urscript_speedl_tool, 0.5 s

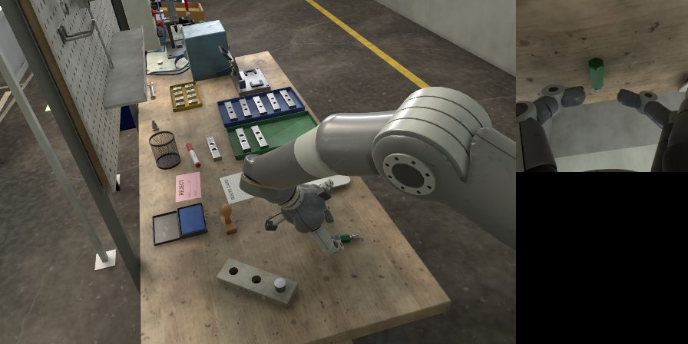R 110 726 670, 54 82 19, -11 -15 98, 40, tips 0 -33 158, 30 121 160, 0 30 160, -30 124 157. Camera 1669, -6 62 78, 99 10 0

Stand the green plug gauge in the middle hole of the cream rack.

speedl(in_tool([0.006, -0.001, 0.007, -0.01, 0.00, 0.00]), a=5)
rq_move(186)
set_thumb([0.000, 0.000, 0.000])
set_index([0.000, 0.000, 0.001])
set_middle([0.000, 0.000, 0.000])
set_ring([0.000, 0.000, 0.000])
